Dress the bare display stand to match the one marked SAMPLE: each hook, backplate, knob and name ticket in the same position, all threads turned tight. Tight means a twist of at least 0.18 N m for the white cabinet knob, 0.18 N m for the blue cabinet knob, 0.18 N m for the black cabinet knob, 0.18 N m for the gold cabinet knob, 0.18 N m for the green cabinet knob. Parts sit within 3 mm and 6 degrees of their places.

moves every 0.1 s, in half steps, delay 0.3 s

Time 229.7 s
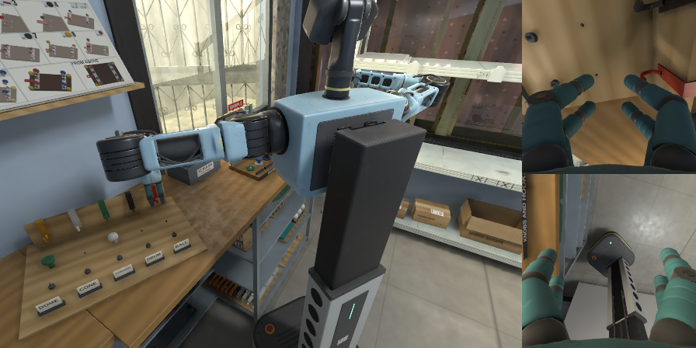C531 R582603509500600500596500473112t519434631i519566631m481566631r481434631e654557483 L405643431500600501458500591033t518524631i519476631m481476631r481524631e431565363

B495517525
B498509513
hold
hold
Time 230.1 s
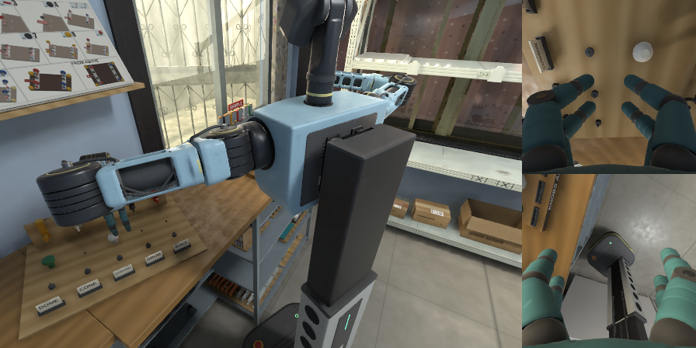C531 R554603501500600500599500488112t519434631i519566631m481566631r481434631e630557486 L391643397500600501445500584033t518524631i519476631m481476631r481524631e428565333

hold
hold
hold
L491508512t500502500i500498500m500498500r500503500
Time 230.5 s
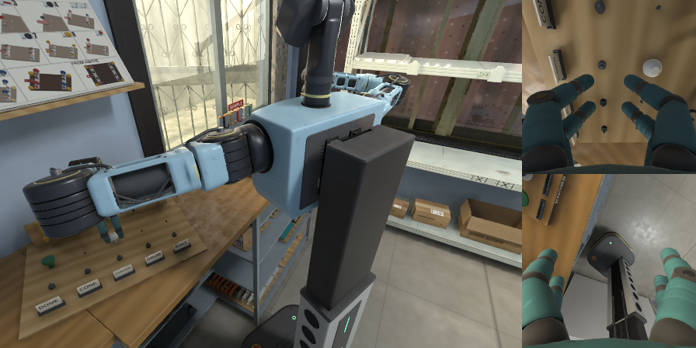C531 R551603500500600500600500490112t519434631i519566631m481566631r481434631e626557486 L390643392500600500443500582033t518524631i519476631m481476631r481524631e427565329

L483518534
L470530562
L463540576
L464554572499498502500
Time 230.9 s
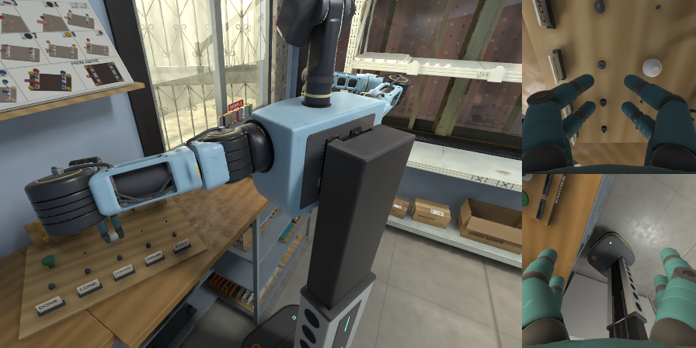C531 R551603499500600500600500490112t519434631i519566631m481566631r481434631e626557486 L389644393500600501443500582033t518525631i519475631m481475631r481524631e427565330

L473564556
L484560530
L494548511
L499528502
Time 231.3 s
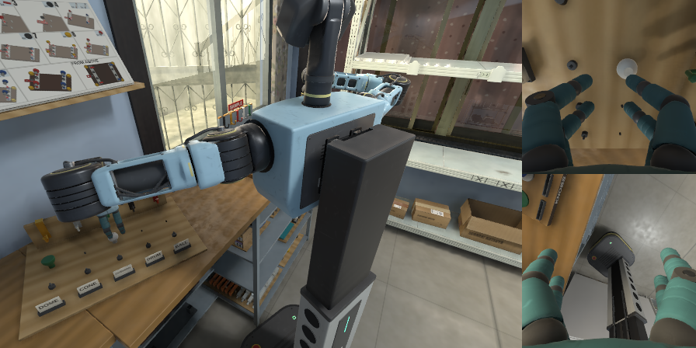C531 R551603500500600500600500490112t519434631i519566631m481566631r481434631e626557486 L383651405501600500443501582036t518526631i519474631m481474631r481527631e422570344

hold
hold
L501500498500500500500
hold
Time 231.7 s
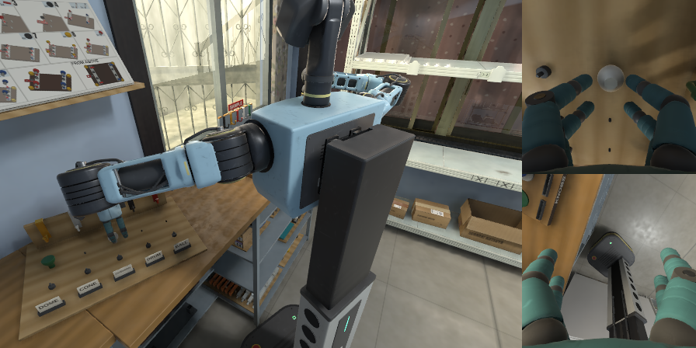C531 R551603500500600500600500490112t519434631i519566631m481566631r481434631e626557486 L381660409500600500442500582037t518526631i519474631m481474631r481527631e420574351

L503498499
L503498499t500495500i500505500m500505500r500495500
Lr500490500
Lt500495500i500505500m500505500r500494500
Lt500499500i500505500m500505500r500496500
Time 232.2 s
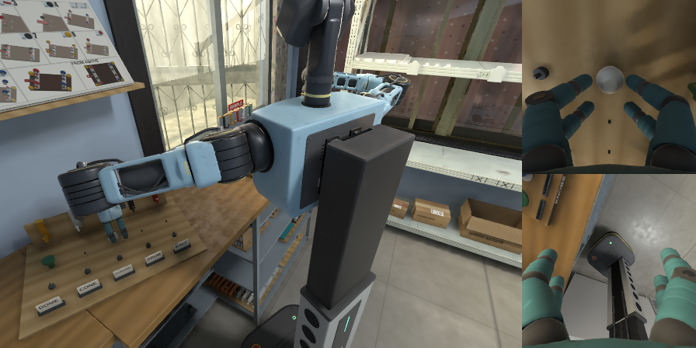C531 R551603500500600500600500490112t519434631i519566631m481566631r481434631e626557486 L381661409500600500442500582037t518526631i519474631m481474631r481527631e420575351

Li500505500m500505500r500497500
Lt500494498i500506498m500506498r500494498
Lt500489496i500513495m500512495r500487495
Lt500485495i500519493m500517493r500483493
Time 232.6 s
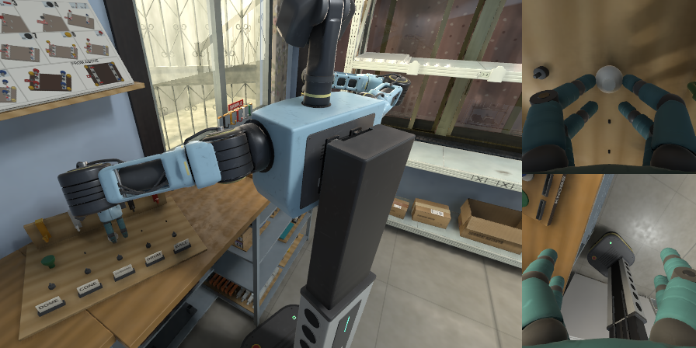C531 R551603500500600500600500490112t519434631i519566631m481566631r481434631e626557486 L381660409500600500442500582028t518522631i519478631m481479631r481520631e420574351

L503496499m500513494
L503480499t500486496i500520493m500508497
L503460499t500487496i500520492r500495498
L503430503500494500500
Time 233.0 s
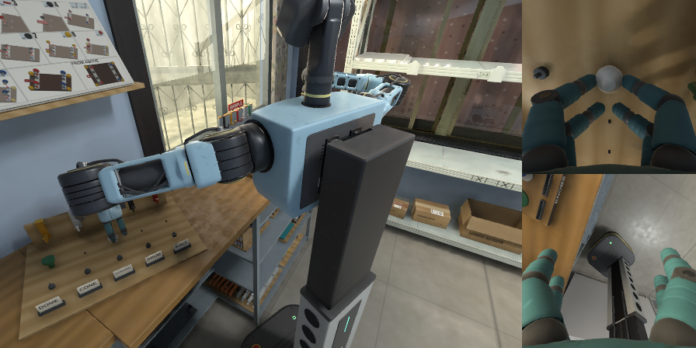C531 R551603500500600500600500490112t519434631i519566631m481566631r481434631e626557486 L381660409500600500442500582025t518520630i519480631m481490627r481509627e420574351

L507412509500484500500
L525418531500452500500
L540436552500418500500
L551460568501394498500e493494536
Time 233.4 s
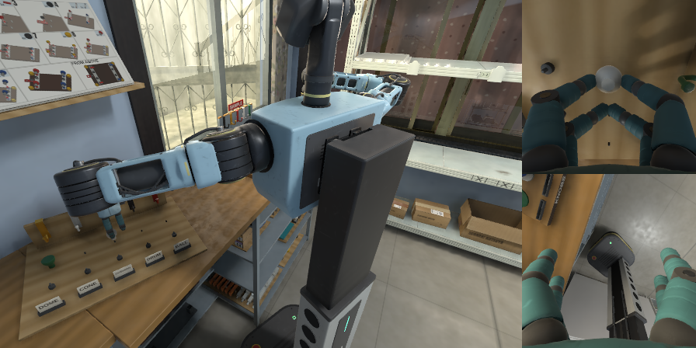C531 R551603500500600500600500490112t519434631i519566631m481566631r481434631e626557486 L381654409500600500442500581024t518520630i519479631m481493626r481506626e420572349

L554474574501386498500e491496546
L555484574501386498500e492498548
L554486572500384500500
L554486572500384500500
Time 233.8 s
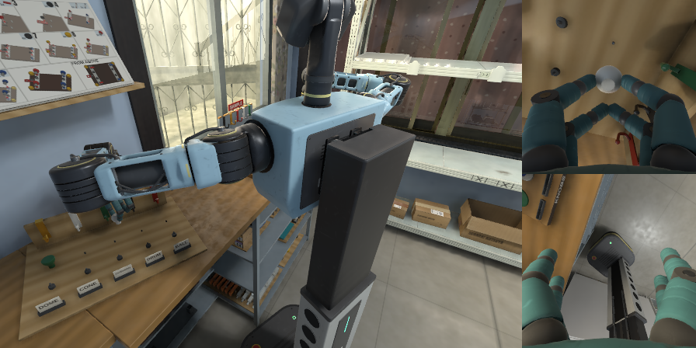C531 R551603500500600500600500490112t519434631i519566631m481566631r481434631e626557486 L386642417500600500413499550024t518520630i519479631m481493627r481506626e420570350

L554486572500384500500
L554486572501386498500
L551486568501390498500
L545488557501408498500
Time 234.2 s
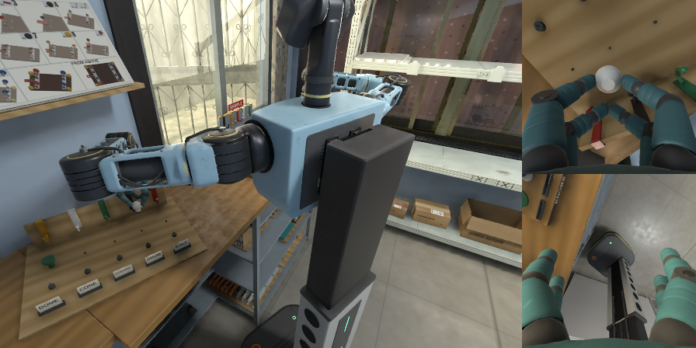C531 R551603500500600500600500490112t519434631i519566631m481566631r481434631e626558486 L396640431499600500402499480024t518520630i519479631m481493627r481506626e419570359

L533492542500428500500
L521494525502458501500
hold
hold
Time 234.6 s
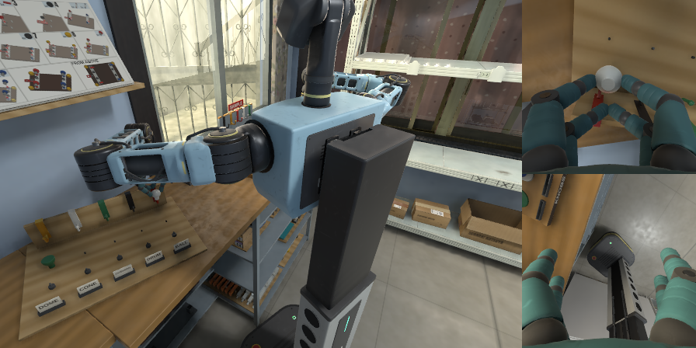C531 R551603500500600500600500490112t519434631i519566631m481566631r481434631e626558486 L405637443500600500436500423024t518520630i519479631m481493627r481506626e419571369

hold
hold
B500499499
B501495492
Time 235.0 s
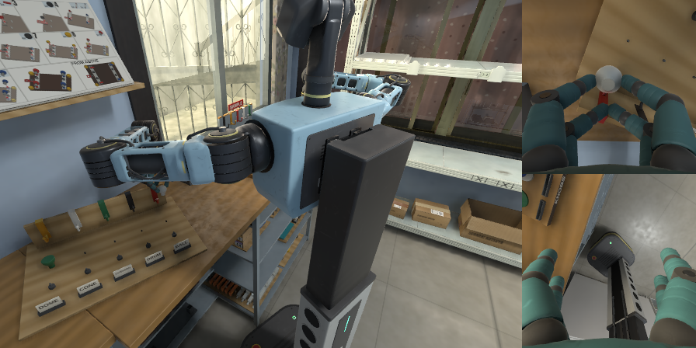C531 R551603500500600500600500490112t519434631i519566631m481566631r481434631e626558486 L407637447500600500451500413024t518520630i519479631m481493627r481506626e419571371

B502487480
B502477465
B503469451
B504462441
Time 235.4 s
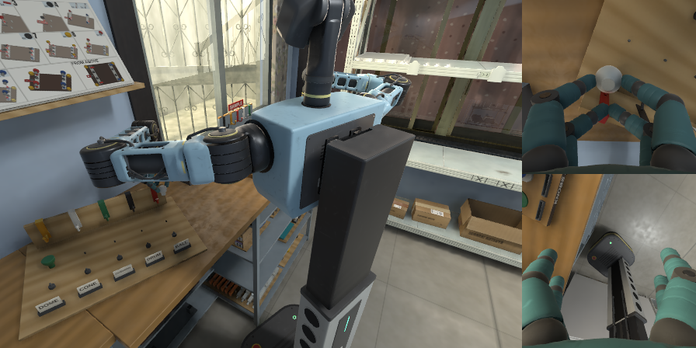C531 R552603500500600500599500489112t519434631i519566631m481566631r481434631e628558486 L408637448500600501450500413024t518520630i519479631m481493627r481506626e420571373

L508496501 B504457434
B503454429
B503454428
B504456431
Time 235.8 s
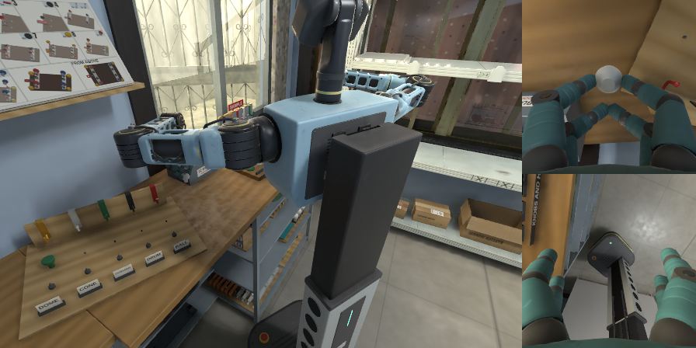C531 R577603507500600500597500476112t519434631i519566631m481566631r481434631e650558482 L427637475500600500439500421024t518520630i519479631m481493627r481506626e429571399

B504460437
B503465445
B502472457
Lt500488496i500521491 B502481471
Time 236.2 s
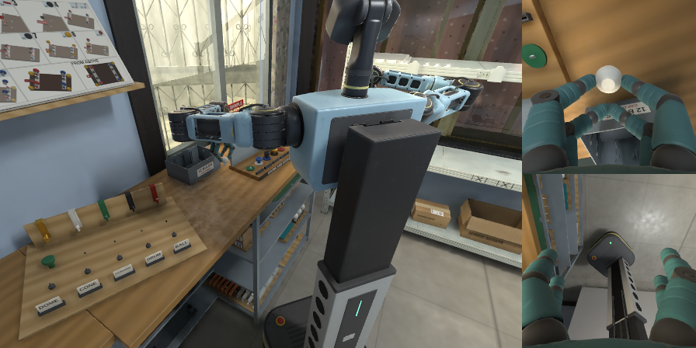C531 R618603509500600500590500456112t519434631i519566631m481566631r481434631e684558470 L465637511500600500423500436024t518520630i519479631m481493627r481506626e449571435

B501491486
hold
hold
hold
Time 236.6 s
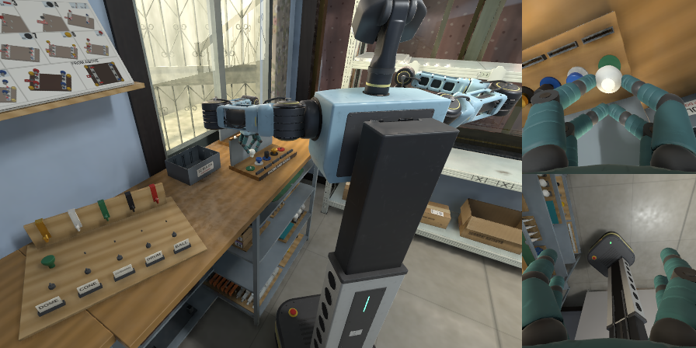C531 R645604507499600500583501444112t519434631i519566631m481566631r481434631e703558459 L493637529499600500415500447024t518520630i519479631m481493627r481506626e466571456

hold
hold
hold
hold
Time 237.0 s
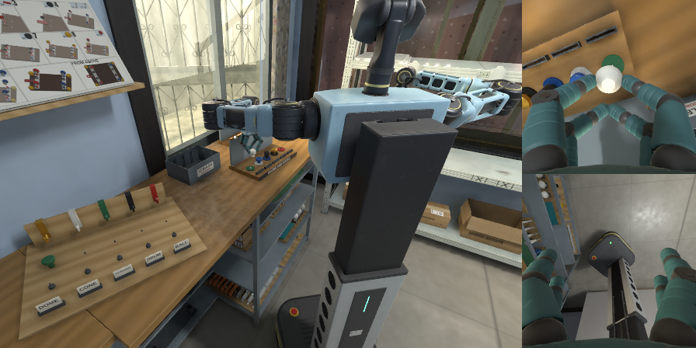C531 R644603506500600500583500444112t519434631i519566631m481566631r481434631e704557458 L492637529500600500415500447024t518520631i519480631m481493627r481506626e467571457

hold
L490504505
L480512514
L473524522
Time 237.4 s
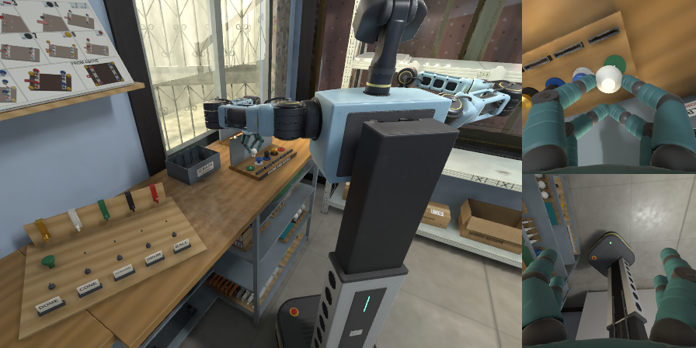C531 R645603506500600500583500443112t519434631i519566631m481566631r481434631e704558458 L493637529500600500415500447024t518520631i519480631m481493627r481506626e467571457

L469532525
L475536521500500500500
L483534511
L492522504
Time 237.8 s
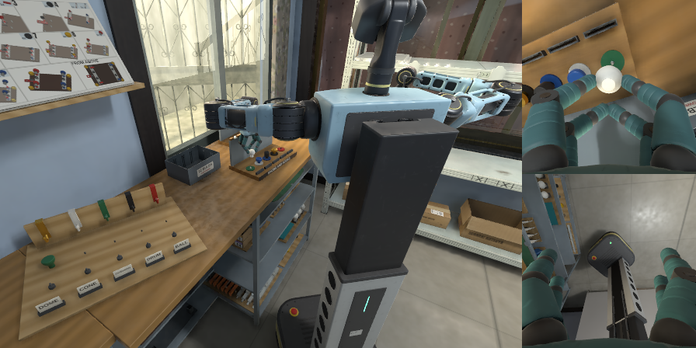C531 R644603506500600500583500444112t519434631i519566631m481566631r481434631e704558458 L490639531500600500415500447024t518520631i519480631m481493627r481506626e469572458

hold
hold
hold
L504510489
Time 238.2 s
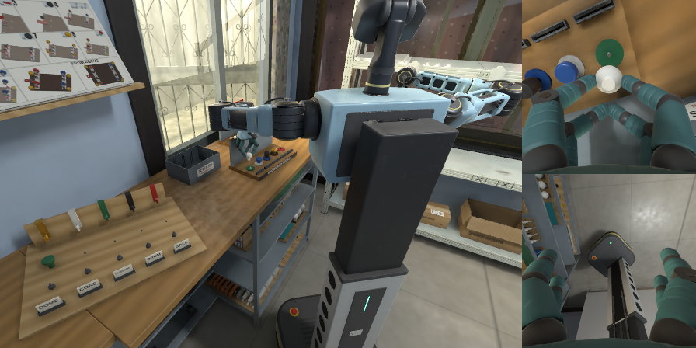C531 R644603506500600500583500444112t519434631i519566631m481566631r481434631e704558458 L487645534500600500415500447024t518520631i519480631m481493627r481506626e471575461

L511522483
L512530479
L511530481
L508524486
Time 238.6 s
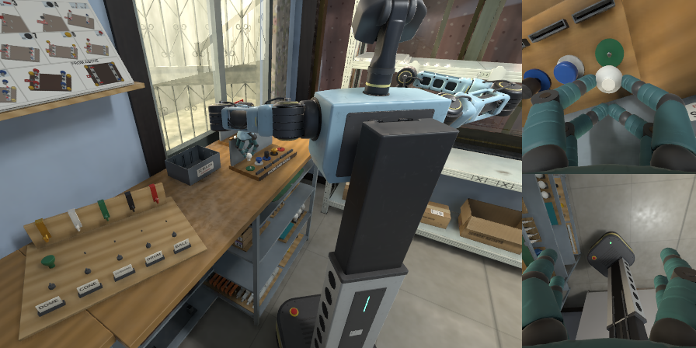C531 R645603506500600500583500444112t519434631i519566631m481566631r481434631e704558458 L487646534500600500415500447024t518520631i519480631m481493627r481506626e471575460

L503520493
L501518496
L501516498
hold
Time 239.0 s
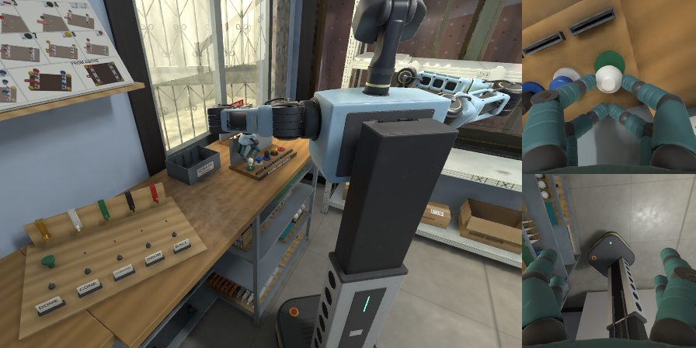C531 R644603506500600500583500444112t519434631i519566631m481566631r481434631e704558458 L489651531500600500415500447024t518520631i519480631m481493627r481506626e470577459

hold
hold
hold
L508504501502550501500
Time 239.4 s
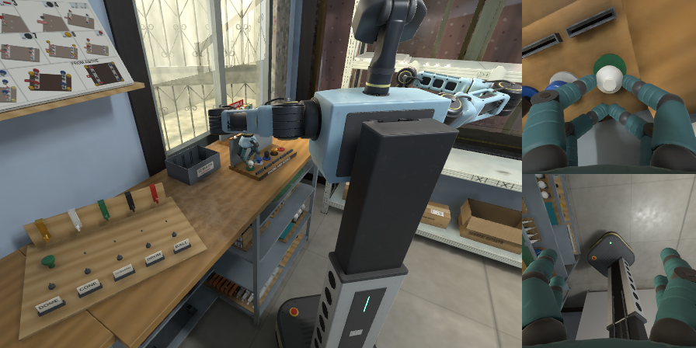C531 R645603506500600500583500444112t519434631i519566631m481566631r481434631e704558458 L489654531500600500415500447024t518520631i519480630m481493627r481506626e471578459

L514504503502598501500
L521504501499632502500
L522504498499640502500
L522504493500644500500
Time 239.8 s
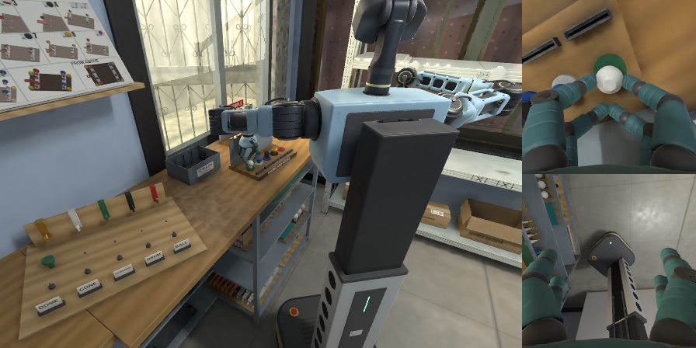C531 R645603506500600500583500444112t519434631i519566631m481566631r481434631e704558458 L490654531500600500408500461024t519521631i519480630m481493627r481506626e471578459

L519504488500644500500
L516504485500644500500e496490499
L513504482500642500500
L510504478500642500500
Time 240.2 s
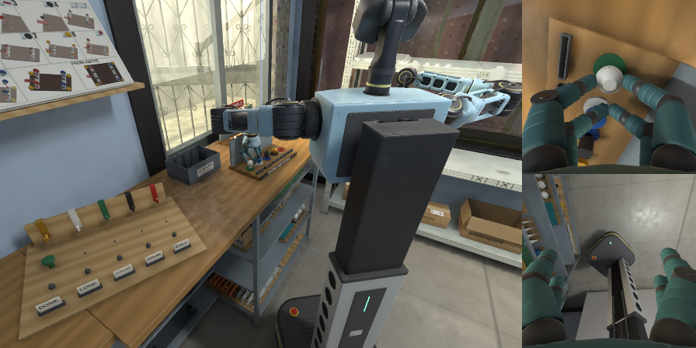C531 R645603506500600500583500444112t519434631i519566631m481566631r481434631e704557458 L493654531500600500411500545024t519521631i519480630m481493627r481506626e472578461

L505504476500644500500
L500504477501644498500
L496502477499644497500
L491504478498642499500
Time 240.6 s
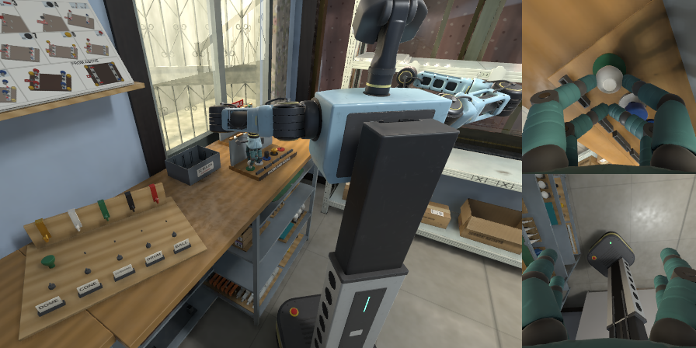C531 R645603506500600500583500444112t519434631i519566631m481566631r481434631e704558458 L496654528499600500478500598024t519520631i519480630m481493627r481506626e471576460

L486504480500644500500
L483504483500644500500
L481504489498644499500
L479504492498642499500e495490496
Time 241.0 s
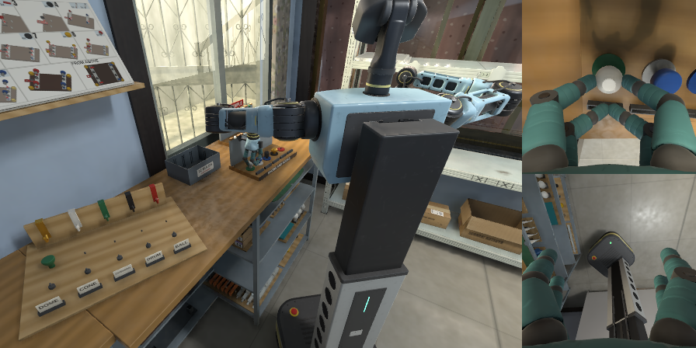C531 R645603506500600500583500444112t519434631i519566631m481566631r481434631e704558458 L495654524499600500562500579024t519520631i519480630m481493627r481506626e468576457

L477504498498642499500
L478504502498644499500
L480504507498644499500
L482504513500644500500
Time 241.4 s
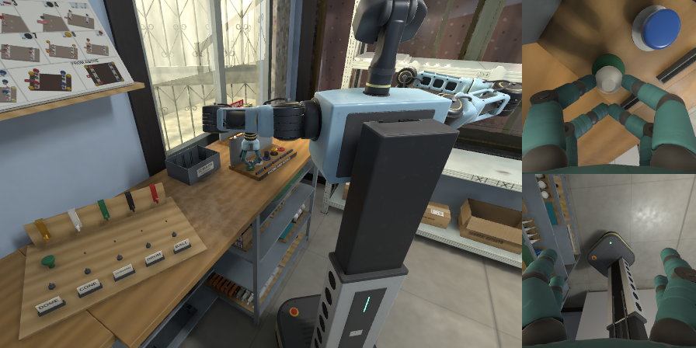C531 R645603506500600500583500444112t519434631i519566631m481566631r481434631e704558459 L491654522499600501600501502024t519520630i519480630m481493627r481506626e466574455

L485504516500644500500
L491504518500644500500
L495504519499634502500
L498504512499594502500
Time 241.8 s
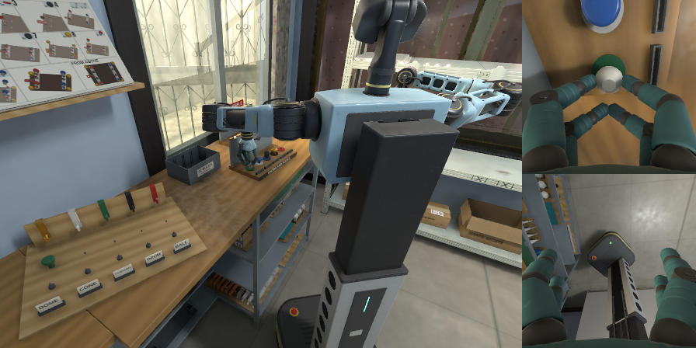C531 R644603506500600500583500444112t519434631i519566631m481566631r481434631e704558459 L488654524500600501564500424024t519520630i519480630m481493627r481506626e466574455

hold
hold
L501502498
hold
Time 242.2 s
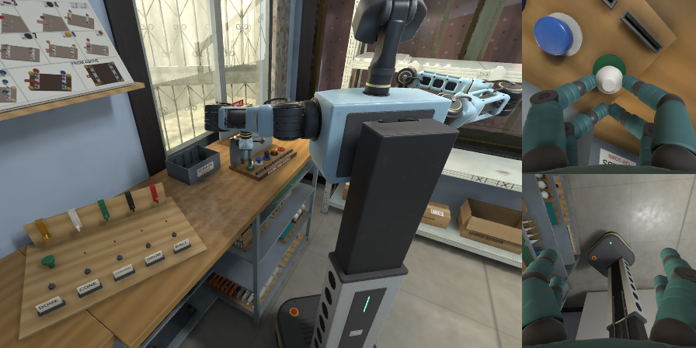C531 R645603506500600500583500444112t519434631i519566631m481566631r481434631e704558458 L487654527500600500498500400024t519520630i519480630m481493627r481506626e468574457

L501504498t500491498i500516495m500504499r500496499
Lt500497499i500505498m500501499r500499499
L501504496500496500500t500501500i500499500m500499500r500501500
L503504497500492500500t500503500i500497500m500497500r500503500
L504504495500480500500t500504500i500496500m500496500r500504500
L507502492500442500500
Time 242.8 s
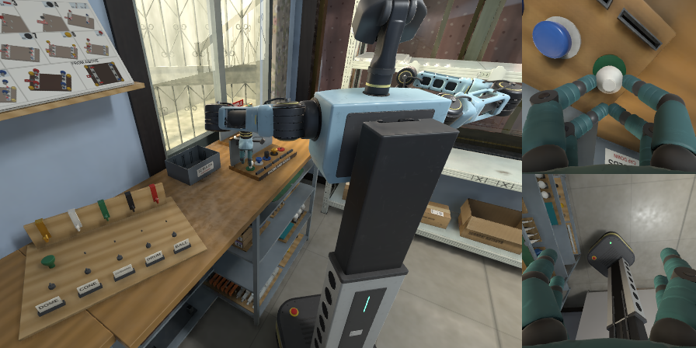C531 R645603506500600500583500444112t519434631i519566631m481566631r481434631e704558458 L487654527500600500496500400025t519521631i519480630m481493627r481506626e468574457

L509498486500402500500e497494497
L511498483500374500500t500499500i500501500m500491502r500509502
L511498483502364501500t500499500i500500501m500489503r500511503
L512500485500362500500m500489503r500512504
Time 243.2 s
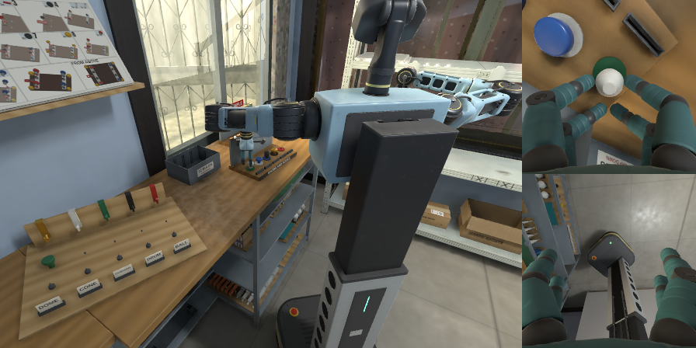C531 R644603506500600500583500444112t519434631i519566631m481566631r481434631e704558458 L487655527500600500511500401033t519525631i519476630m481490627r481510626e468575457

L512498490500362500500t500501501m500492503
L515498493501362498500r500505502
L517498496502362501500t500501500m500497501r500503501
L516500497500362500500e504498506
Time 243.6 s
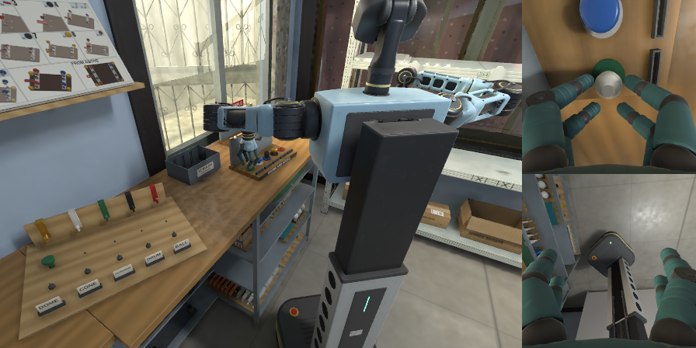C531 R645603506500600500583500444112t519434631i519566631m481566631r481434631e704558458 L489655524500600500579500439033t519524631i519475631m481480629r481519629e467574455

L516500502500362500500
L515500506500362500500r500501500
L512498509500362500500
L509498510502362501500
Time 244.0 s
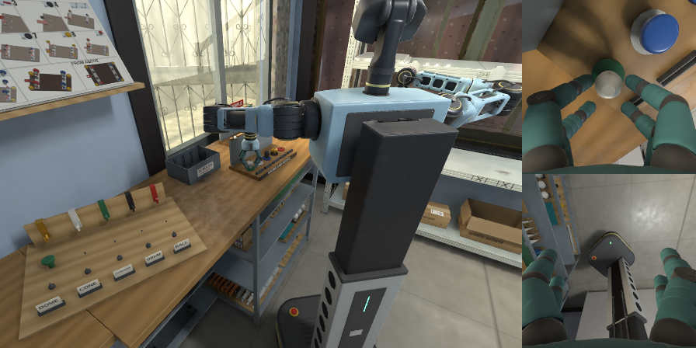C531 R644603506500600500583500444112t519434631i519566631m481566631r481434631e704558458 L492655524500600500598500521034t519525631i519475631m481476631r481524631e467575455

L506498513502362501500
L503500514502362501500
L501500515501362498500
L497498514501362498500
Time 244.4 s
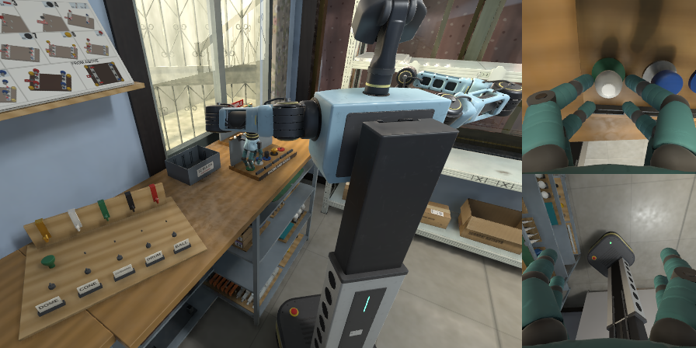C531 R645603506500600500583500444112t519434631i519566631m481566631r481434631e704558458 L494655525500600500548500588034t519525631i519475631m481475631r481525631e468575457

L493498512500362500500
L490500509500362500500e508502507
L488500508500362500500e506498507
L485498505502362501500
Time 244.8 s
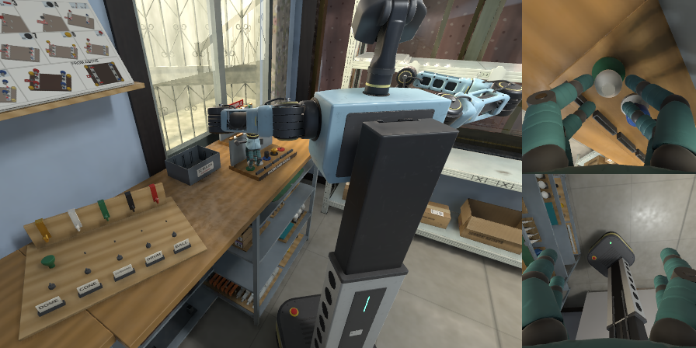C531 R645603506500600500583500444112t519434631i519566631m481566631r481434631e704558458 L495655528500600500464500593034t519525631i519475631m481475631r481525631e470577459

L484498503502364501500
L482498497500364500500
L482500496500362500500
L481500495500362500500
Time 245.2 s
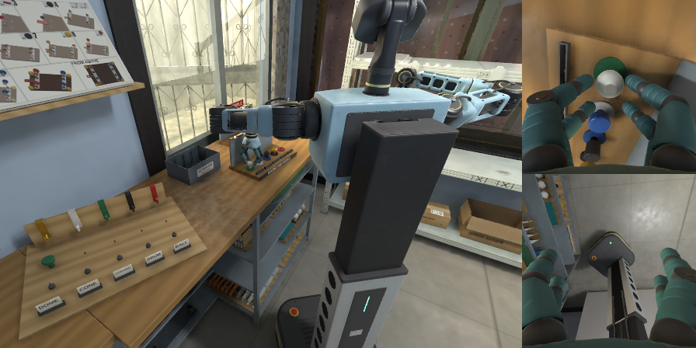C531 R645603506500600500583500444112t519434631i519566631m481566631r481434631e704558458 L493655530500600500406500533034t519525631i519475631m481475631r481525631e471577460

L481498495503370499500
L485498494501410498500
L493500495500456500500
hold
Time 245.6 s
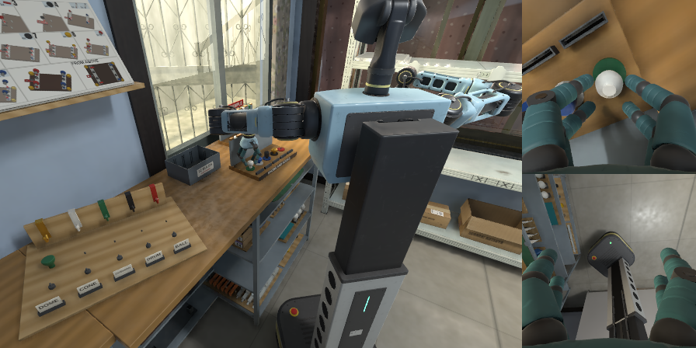C531 R645603506500600500583500444112t519434631i519566631m481566631r481434631e704558458 L489655530499600500413499450034t519525631i519475631m481475631r481525631e470578459

hold
hold
Lt500495500i500505500m500505500r500495500
hold
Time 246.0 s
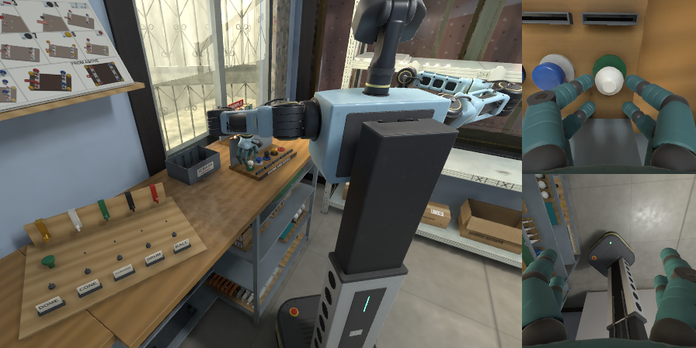C531 R644603506500600500583500444112t519434631i519566631m481566631r481434631e704558458 L488655530500600500440500420034t519525631i519475631m481475631r481525631e470579458

Li500505500m500505500
Lt500501500i500499500m500505500r500495500
Lt500494498i500510497m500508497r500492497
Lt500487496i500520493m500517494r500483494
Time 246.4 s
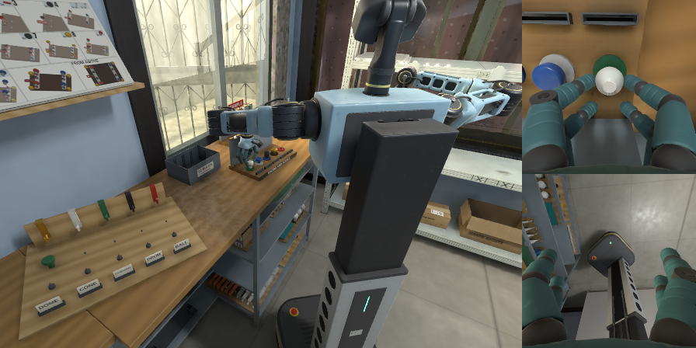C531 R644603506500600500583500444112t519434631i519566631m481566631r481434631e704558458 L488655530499600500440500420029t519523631i519478631m481479631r481521631e470579458

L500498500500508500500t500482493i500527488m500522489r500478489
L505498504500548500500i500526489m500517492r500483492
L512498509500594500500t500481493i500527488m500512494r500488494
L518498509500626500500t500482494m500511495r500489495
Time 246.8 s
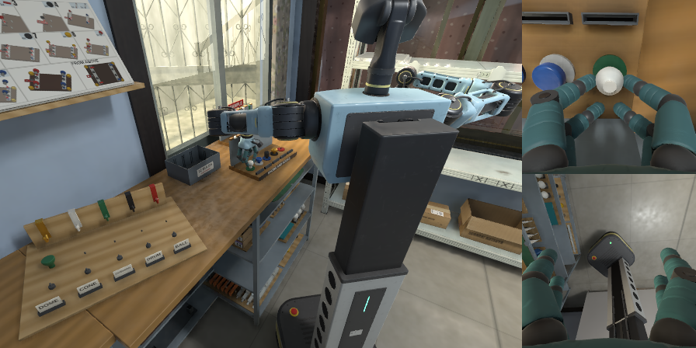C531 R645603506500600500583500444112t519434631i519566631m481566631r481434631e704558458 L488655530499600500439500421026t519522631i519479631m481490628r481510628e470579458

L521498506500638500500e511494515
L523498502500640500500e508492512
L523498496500640500500e505492508
L522498491500640500500
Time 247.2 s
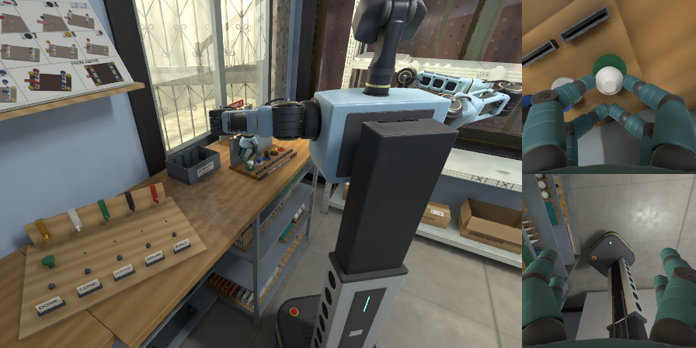C531 R644603506500600500583500444112t519434631i519566631m481566631r481434631e704558458 L490655531500600500406500466025t519521630i519480631m481495626r481506626e471579460

L520500486500642500500
L517500483500642500500
L514498480500640500500
L508498478500640500500
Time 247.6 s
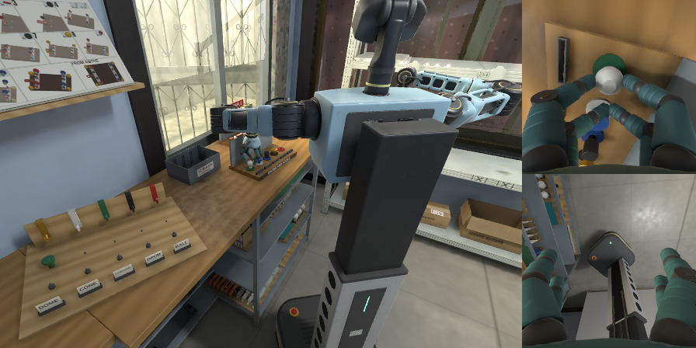C531 R644603506500600500583500444112t519434631i519566631m481566631r481434631e704557458 L494655531500600500414500551025t519521630i519479631m481495626r481506626e472577461

L505500476500640500500
L500500477500640500500
L494500476499640502500
L491500478499642502500e489488489
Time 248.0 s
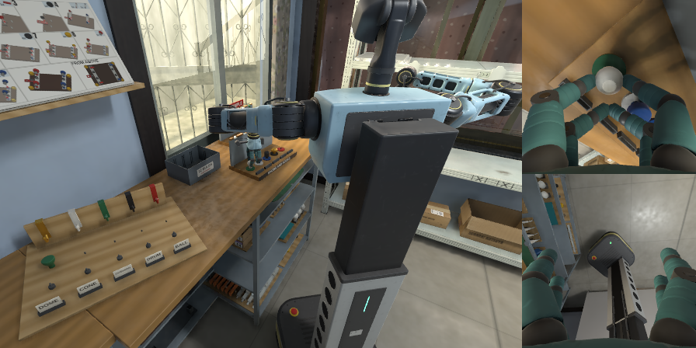C531 R644603506500600500583500444112t519434631i519566631m481566631r481434631e704557458 L496655528500600500485500599025t519521630i519479631m481495626r481506626e470577459

L486500480500642500500
L482498485498640499500
L481498489498640499500
L479500494500640500500
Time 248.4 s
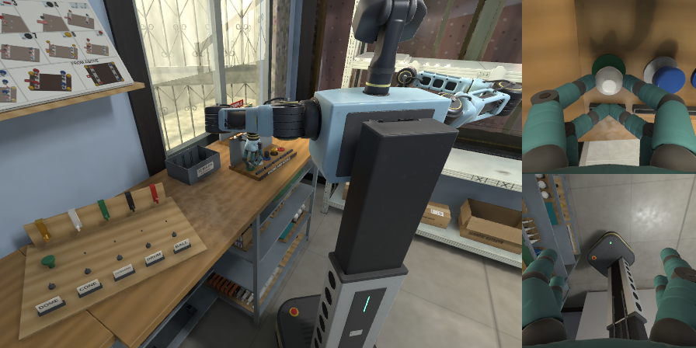C531 R644603506500600500583500444112t519434631i519566631m481566631r481434631e704557458 L495655524499600501567500575025t519521630i519479631m481495626r481506626e468576457

L477500498500642500500
L478500502500642500500
L480500507500642500500
L482500513500640500500
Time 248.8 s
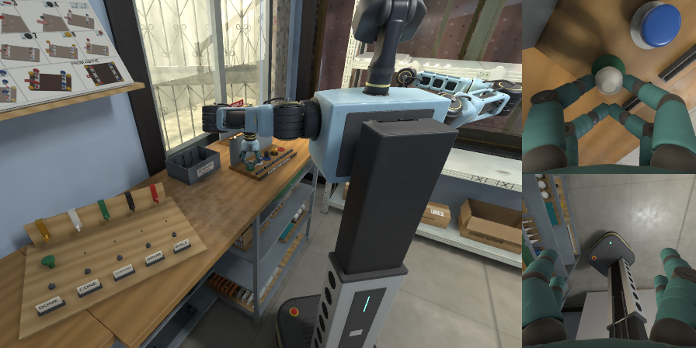C531 R644603506500600500583500444112t519434631i519566631m481566631r481434631e704557458 L491655522500600500600500497025t519520630i519479631m481495626r481506626e466574454

L485500516499640502500e510494514
L491498518499640502500
L495500519500634500500
L500500513500592500500
